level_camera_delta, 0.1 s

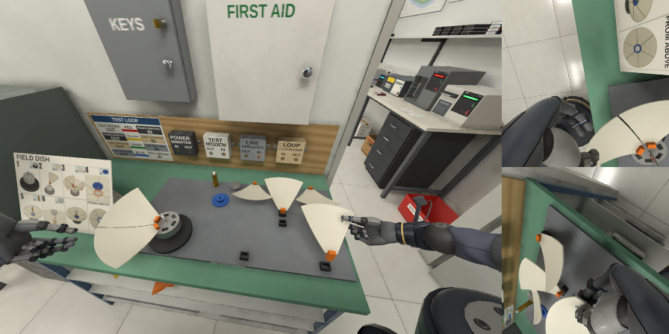R 318 485 343, -93 1 37, 15 92 35, 0, tips 15 39 124, 24 51 125, 6 52 125, -10 42 56, -22 42 51. L -483 418 241, 81 50 30, 45 -86 23, 26, tips 15 -26 125, 23 -68 126, 7 -67 125, -10 -40 66, -21 -39 60. Base. Camera 1468, 0 61 79, 100 0 0

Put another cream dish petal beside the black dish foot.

R501500500500500500500t502518493i498492497m499491495r500500500l501499501 L500500500500500500501i499501500m500500500r500500500l501500499
